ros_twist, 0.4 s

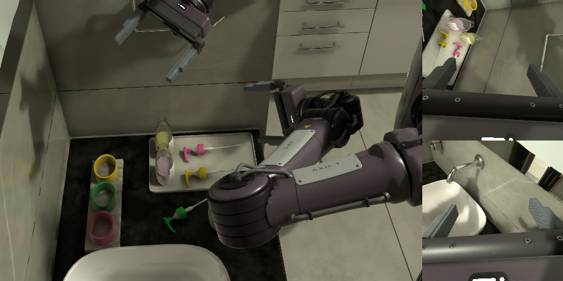R 595 113 1379, 36 84 -41, 93 -28 25, 110. L 410 -18 1172, 84 -24 -49, 41 -32 85, 110. Base. Camera 225 827 2014, 22 -64 -73, -94 -33 0

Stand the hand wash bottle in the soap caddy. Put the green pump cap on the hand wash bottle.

right_twist: {linear: {x: 0.002, y: 0.000, z: -0.058}, angular: {x: 0.00, y: 0.00, z: 0.00}}
right_gripper: {position: 0.110}
left_twist: {linear: {x: 0.002, y: 0.001, z: -0.058}, angular: {x: 0.00, y: 0.00, z: 0.00}}
left_gripper: {position: 0.110}
cmd_vel: {linear: {x: 0.000, y: 0.000}, angular: {z: 0.000}}
